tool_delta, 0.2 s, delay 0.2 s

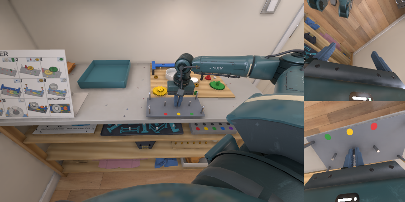R 124 421 450, 0 100 1, -100 0 -2, 8. L -371 307 -32, 0 100 0, -81 0 -59, 110. Base. Head -36 42. Camera 457, 0 67 74, 100 0 0

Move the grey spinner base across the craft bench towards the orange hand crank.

R501500503498500498492 L501501500500500500500 B500500500
